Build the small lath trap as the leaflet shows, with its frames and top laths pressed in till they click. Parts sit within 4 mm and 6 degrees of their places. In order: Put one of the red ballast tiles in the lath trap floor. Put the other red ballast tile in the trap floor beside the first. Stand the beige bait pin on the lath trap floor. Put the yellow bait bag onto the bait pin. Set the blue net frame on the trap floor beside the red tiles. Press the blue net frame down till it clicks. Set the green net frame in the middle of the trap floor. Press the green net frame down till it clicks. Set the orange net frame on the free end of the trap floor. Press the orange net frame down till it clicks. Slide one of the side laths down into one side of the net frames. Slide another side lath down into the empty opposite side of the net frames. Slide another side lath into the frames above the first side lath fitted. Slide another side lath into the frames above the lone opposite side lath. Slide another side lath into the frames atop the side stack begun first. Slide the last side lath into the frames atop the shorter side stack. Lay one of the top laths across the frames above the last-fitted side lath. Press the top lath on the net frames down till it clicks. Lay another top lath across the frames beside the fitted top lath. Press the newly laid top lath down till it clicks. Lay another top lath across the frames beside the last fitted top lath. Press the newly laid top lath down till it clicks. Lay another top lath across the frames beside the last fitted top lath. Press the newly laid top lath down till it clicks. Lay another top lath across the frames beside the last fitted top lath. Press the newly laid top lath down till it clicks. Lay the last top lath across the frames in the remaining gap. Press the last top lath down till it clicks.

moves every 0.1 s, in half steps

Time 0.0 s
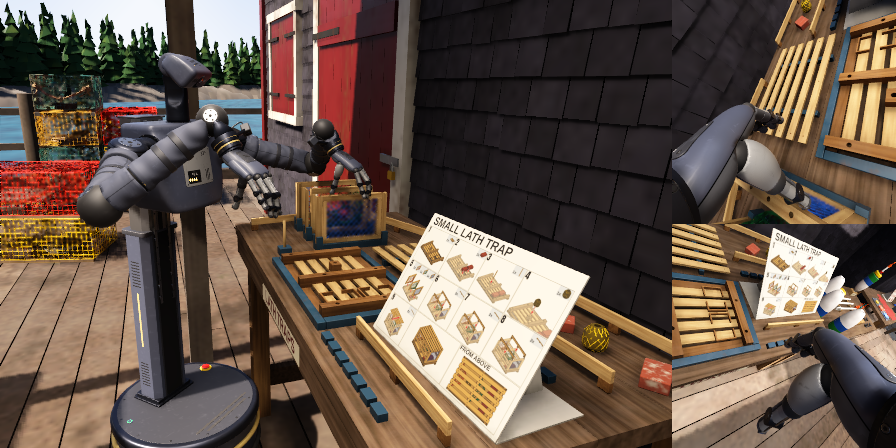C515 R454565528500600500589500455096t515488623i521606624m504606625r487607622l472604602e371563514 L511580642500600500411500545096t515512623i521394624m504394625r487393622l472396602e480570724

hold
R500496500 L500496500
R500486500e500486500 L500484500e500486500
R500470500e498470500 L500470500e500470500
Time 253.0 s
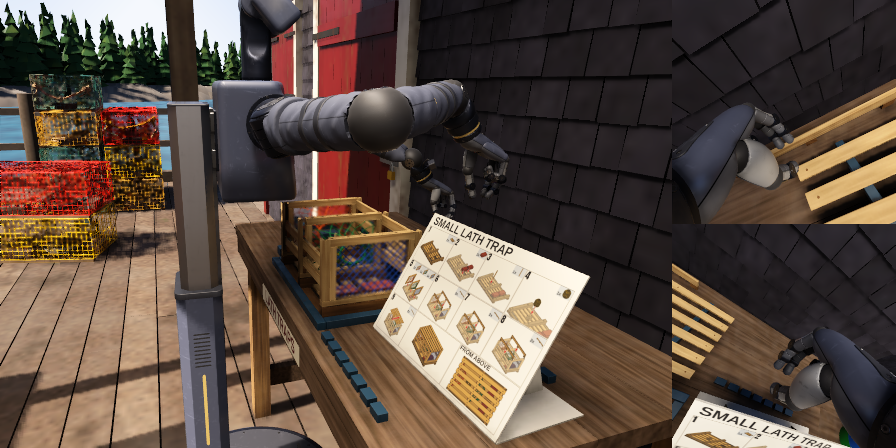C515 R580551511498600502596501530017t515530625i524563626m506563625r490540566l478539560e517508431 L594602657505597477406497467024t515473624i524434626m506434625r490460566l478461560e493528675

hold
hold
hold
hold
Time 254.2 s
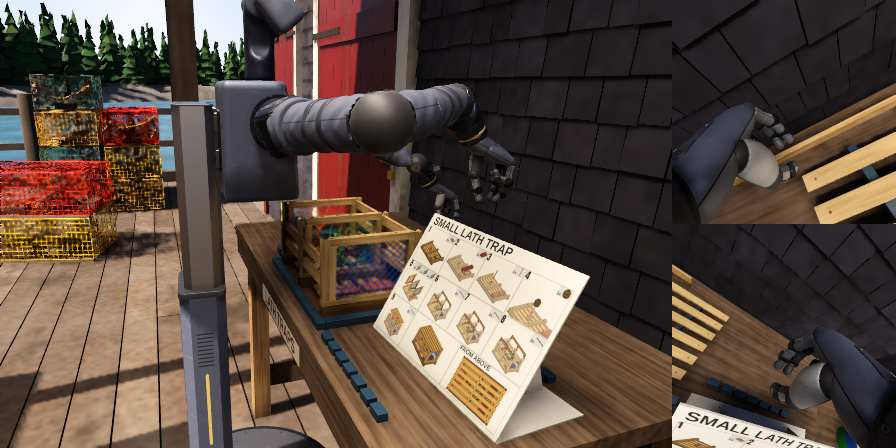C515 R582553508499600501596500529017t515530625i524563626m506563625r490540566l478539560e517509431 L598609661504598479406497467024t515473624i524434626m506434625r490460566l478461560e498531672

R519516478498504499500 L533546530504500501500
R508508488 L516526517
R497500495
hold
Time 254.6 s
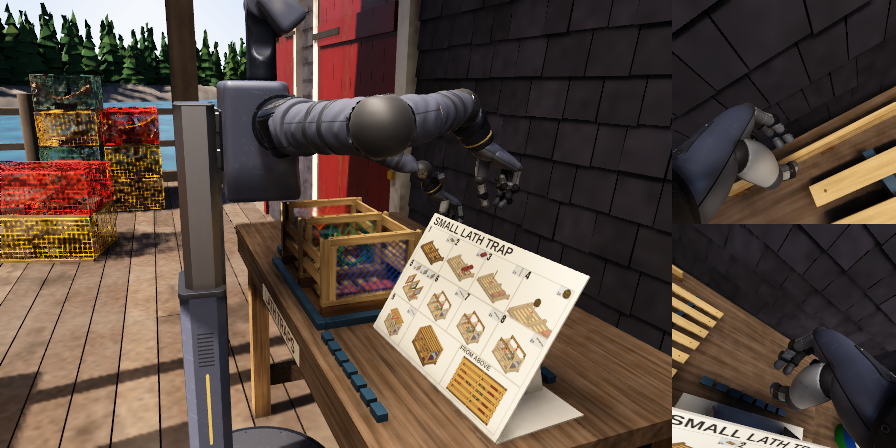C515 R584554505500600500596500527017t515530625i524563626m506563625r490540566l478539560e516510430 L602613664504598480406497467024t515473624i524434626m506434625r490460566l478461560e502537667

L499498502
hold
hold
hold
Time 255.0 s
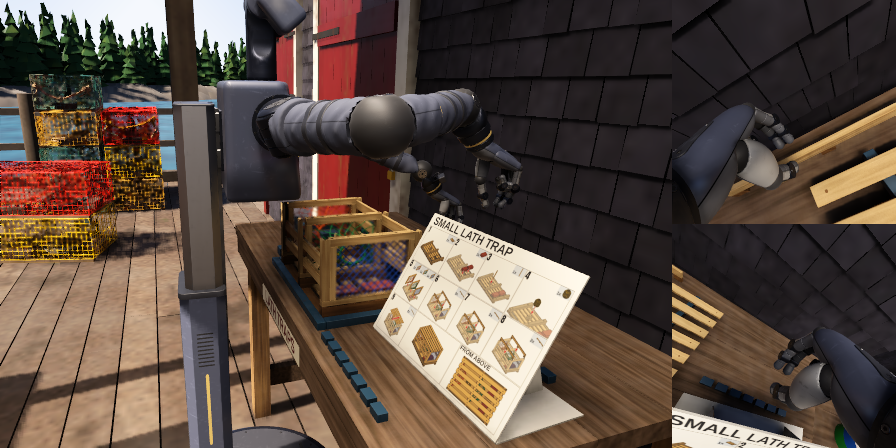C515 R584554505500600500596500527017t515531625i524563626m506563625r490540566l478539560e516510430 L602614665504598480406497467024t515473624i524434626m506434625r490460566l478461560e502537667

R498498501
hold
hold
R500500500
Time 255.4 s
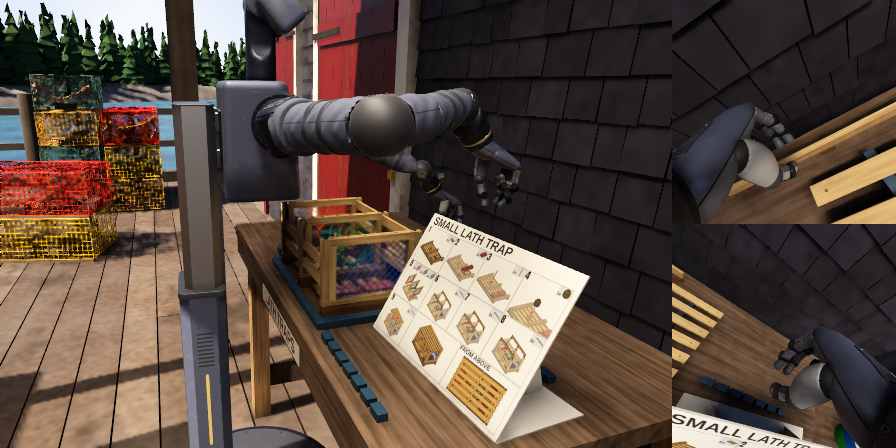C515 R584554506500600500596500527017t515530625i524563626m506563625r490540566l478539560e516510430 L602613665504598480406497467024t515473624i524434626m506434625r490460566l478461560e502537667

hold
hold
L500520500
L500538500
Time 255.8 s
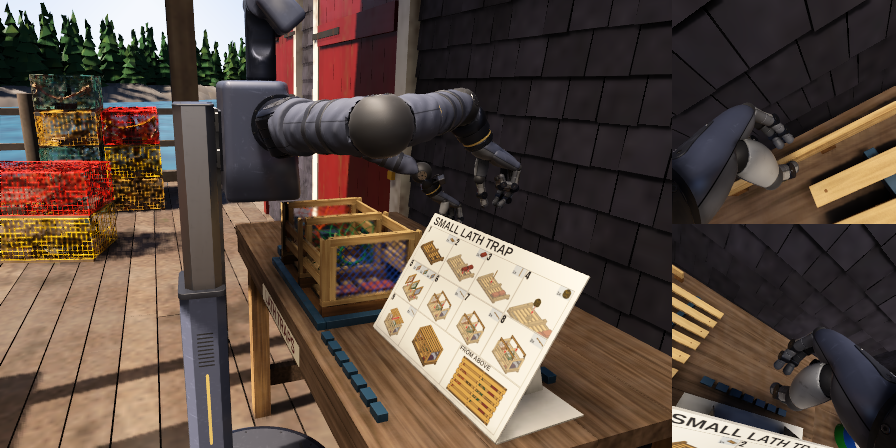C515 R584554506500600500596500527017t515530625i524563626m506563625r490540566l478539560e516510430 L602616665504598480406497467024t515473624i524434626m506434625r490460566l478461560e502538666

L500542500
L499532502
L498520499
hold
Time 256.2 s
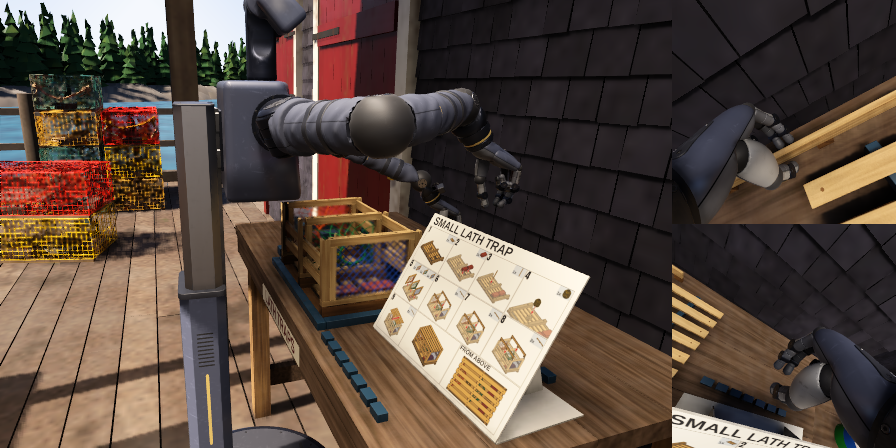C515 R584554506500600500596500527017t515530625i524563626m506563625r490540566l478539560e516510430 L602622665504598480406497467024t515473624i524434626m506434625r490460566l478461560e503542663

hold
Lt500495500i500505500m500504500
Lt500494500i499506500
Li499506500m500505500
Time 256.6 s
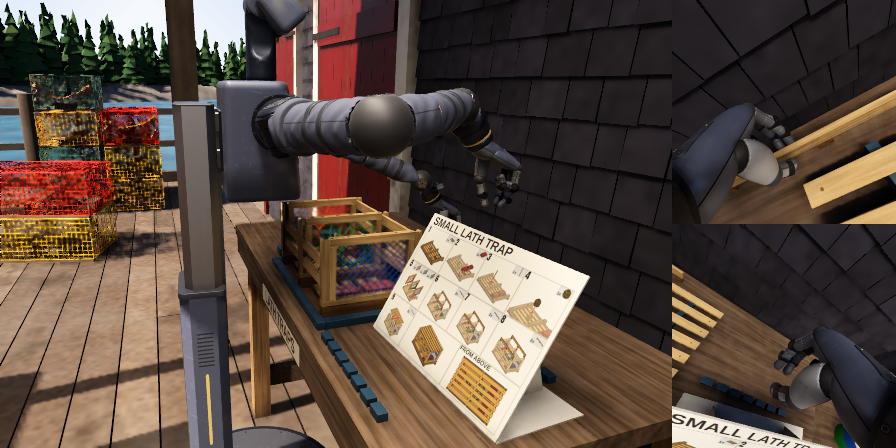C515 R584554506500600500596500527017t515530625i524563626m506563625r490540566l478539560e516510430 L602622665504598480406497467016t515468624i524439626m506437625r490460566l478461560e503543663

Lt500495500i500506500m500505500
Lt500496500i500506500m500505500
Lt500496500i500506500m500505500
Lt500499500i500502499m500505500
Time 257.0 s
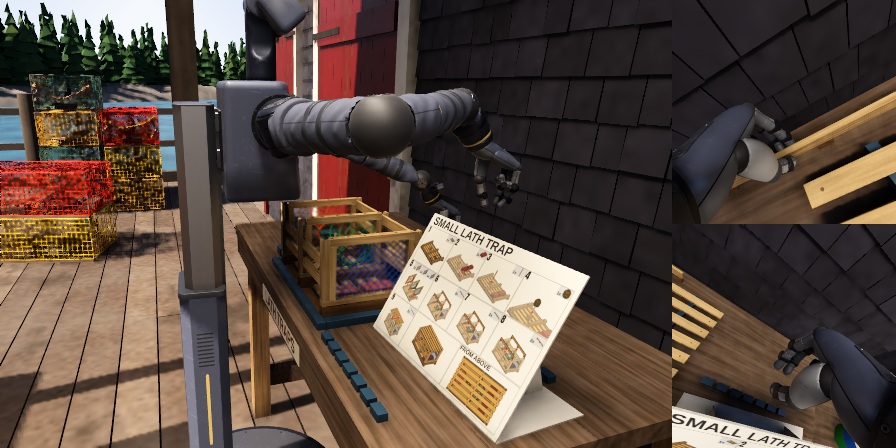C515 R584554506500600500596500527017t515530625i524563626m506563625r490540566l478539560e516510430 L602622665504598480406497467007t515465625i524444626m506443625r490460566l478461560e503542663

Lt500500499m500505500
Lt500497499i500504499m500501500
Lt501488497i499507499m500502498r500500499l501500499
Lt502481494i498510497m499505496r500500497l501500497
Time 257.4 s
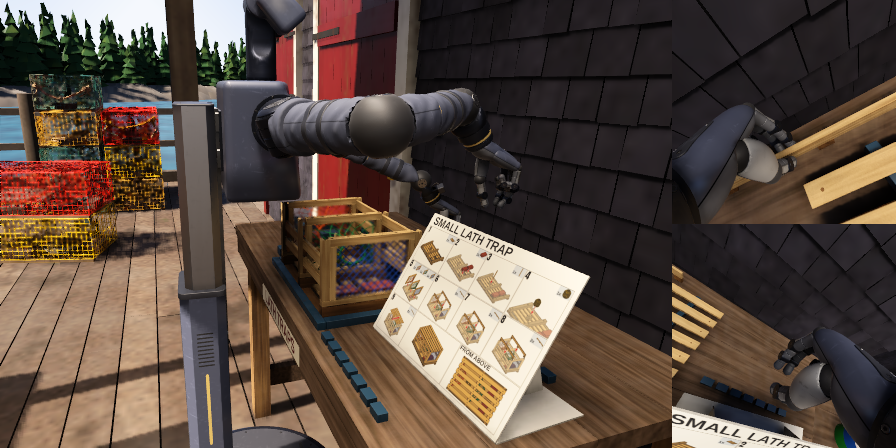C515 R584554506500600500596500527017t515530625i524563626m506563625r490540566l478539560e516510430 L602622665504598480406497467005t515465625i525445626m507444625r490460565l479461559e503542663

Lt502478491i497512495m499508495
Lt502479492r500500497l501500497
Lr500500497l501499498
Ll501499498
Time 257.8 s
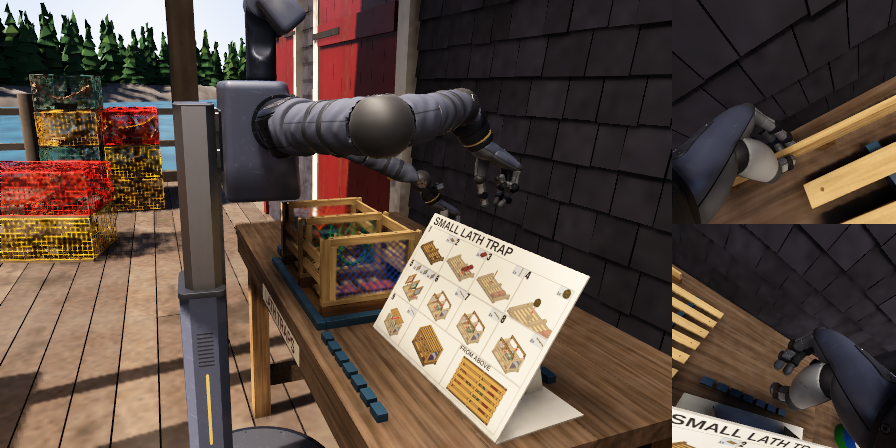C515 R584554506500600500596500527017t515530625i524563626m506563625r490540566l478539560e516510430 L602622665504598480406497467004t515464624i525446626m506445624r490460561l479460555e503542663

L500500500r500500497l500500498
hold
R496500505t500496500i500504500m500504500 L500496500i496512495r500499497l500500498
R488500526t500494500i500506500m500506500 L500474500
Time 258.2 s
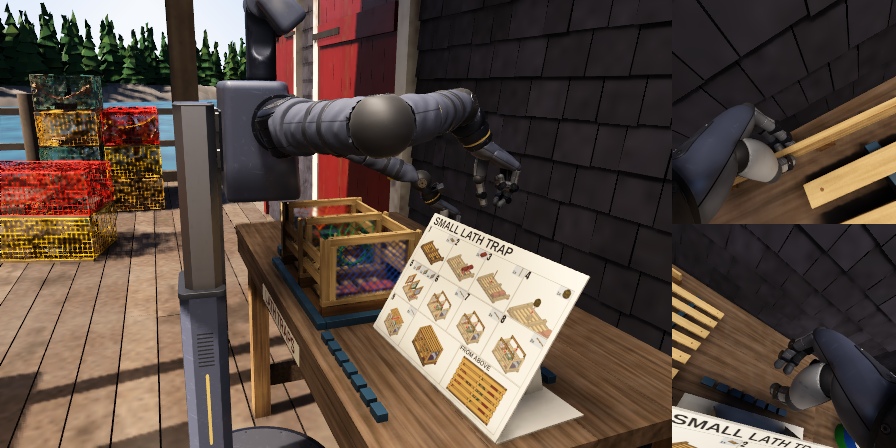C515 R583554507500600500596500527021t515529625i524565626m506565625r490540566l478539560e517510430 L602621664504598480406497467004t514464624i524446626m506445624r491459558l479460553e503542663

R480498548 L500448500e495458524
R472498561500498500500i500503500 L495430494m500508497r499499499l500499499e489446532
R472498561 L485424485
R477498552502500501500 L471422464
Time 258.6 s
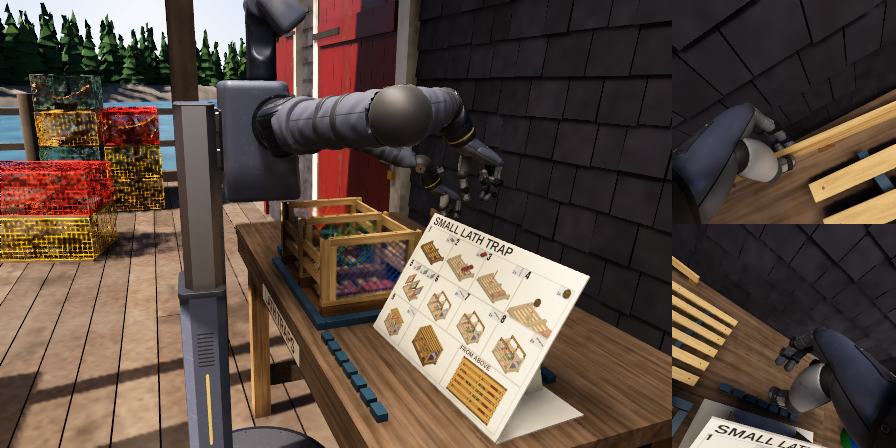C515 R578554519500600501596500528029t515525625i524569626m506569625r490540566l478539560e524507435 L600606662504598481406498466004t514464624i523446626m507445625r490458557l479459552e500532670

R483498539502500501500 L458426444498498501500i498513495r500499499l500499499
R485498529 L452430434
R488500526 L449434431
R489500524e515486515 L448436429498500499500e471460523
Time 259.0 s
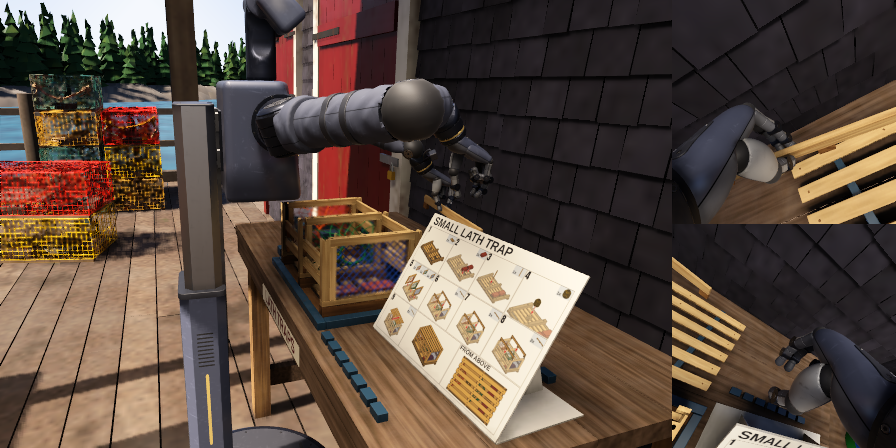C515 R575554526500600501596500528029t515525625i524569626m506569625r490540566l478539560e529505440 L589591648505598480406497466004t514464624i524446626m507444625r490458556l478458551e492522678

R489500524 L448438429496498499500
R489498522 L448438429
R490500520502500501500 L448438427498500501500
R490500520 L448438427496500501500
